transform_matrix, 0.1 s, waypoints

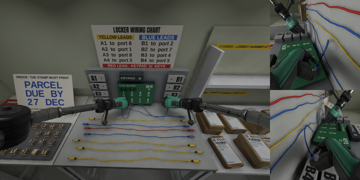R 635 -225 62, 76 -1 -65, 2 100 1, 10, tips 15 29 124, 16 64 126, 6 44 74, -10 40 66, -21 39 59. L 642 80 52, 79 -3 -62, 3 100 0, 11, tips 15 -28 124, 15 -65 126, 6 -44 73, -10 -40 66, -21 -39 59. Base. Head 0 36. Camera 111 0 610, 78 0 -63, 0 -100 0
right matrix: -0.649 0.020 0.761 0.635 0.019 1.000 -0.010 -0.225 -0.761 0.008 -0.649 0.062; gripper: 0.010; thumb: 0.015 0.029 0.124; index: 0.016 0.064 0.126; middle: 0.006 0.044 0.074; ring: -0.010 0.040 0.066; little: -0.021 0.039 0.059
left matrix: -0.616 0.032 0.787 0.642 0.018 0.999 -0.027 0.080 -0.788 -0.002 -0.616 0.052; gripper: 0.011; thumb: 0.015 -0.028 0.124; index: 0.015 -0.065 0.126; middle: 0.006 -0.044 0.073; ring: -0.010 -0.040 0.066; little: -0.021 -0.039 0.059
base: 0.000 0.000 0.000
head: 0.000 0.627

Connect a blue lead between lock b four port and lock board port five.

right matrix: -0.646 0.019 0.763 0.634 0.015 1.000 -0.012 -0.225 -0.763 0.004 -0.646 0.062; gripper: 0.011; thumb: 0.015 0.028 0.124; index: 0.015 0.065 0.126; middle: 0.006 0.044 0.073
left matrix: -0.607 0.024 0.794 0.642 0.014 1.000 -0.019 0.080 -0.794 -0.001 -0.608 0.052; gripper: 0.012; thumb: 0.015 -0.029 0.124; index: 0.015 -0.065 0.125; middle: 0.006 -0.043 0.074; ring: -0.010 -0.041 0.066
head: 0.018 0.627
